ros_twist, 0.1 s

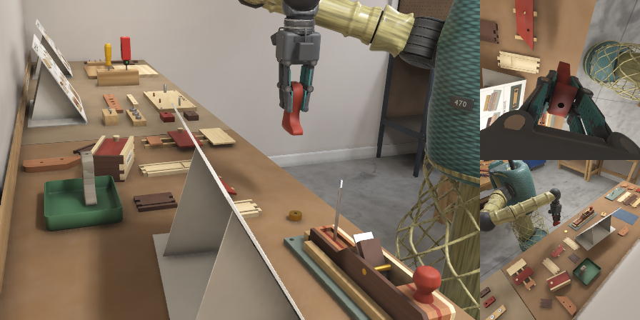R 621 -124 1096, -1 -1 -100, -95 31 1, 23. Base. Camera 1278 674 1324, -52 -79 -34, -84 54 3

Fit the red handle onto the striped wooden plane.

twist: {linear: {x: 0.083, y: 0.244, z: 0.001}, angular: {x: -0.07, y: -0.05, z: 0.05}}
gripper: {position: 0.014}
cmd_vel: {linear: {x: 0.000, y: 0.000}, angular: {z: 0.00}}
